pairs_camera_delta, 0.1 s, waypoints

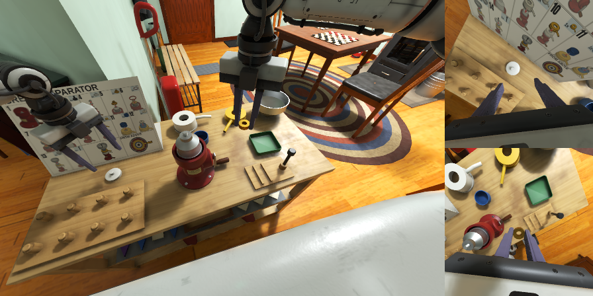R 62 -72 418, 1 62 79, 94 26 -21, 30. L -391 28 493, 0 62 78, 44 -71 56, 85. Base. Head -15 52. Camera 519, 0 -62 -78

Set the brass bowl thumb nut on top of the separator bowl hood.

R: position x=-100 y=-1 z=-19 rotation rx=-0.1 ry=-0.5 rz=-0.3 grip=-9 | L: position x=-38 y=+35 z=+42 rotation rx=+0.2 ry=-0.1 rz=+0.4 | base forward=+0 left=+0 turn_left=+0.0 | head pan=-0.3 tilt=+0.0
